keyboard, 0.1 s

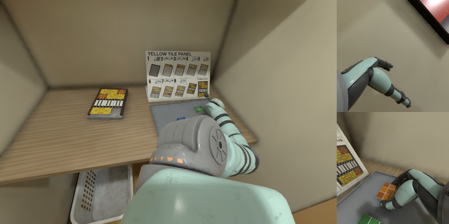R 323 546 674, -19 75 64, 96 0 29, 32, tips 14 8 105, 13 70 106, 5 37 62. L -360 412 -300, -64 -17 75, 70 25 66, 81, tips 13 10 103, 18 -89 104, 3 -89 105. Base. Head -78 41. Camera 1402, 6 67 74, 100 -10 0

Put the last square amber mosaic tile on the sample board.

R> x18 thumb 1 4 0 index 1 -3 0
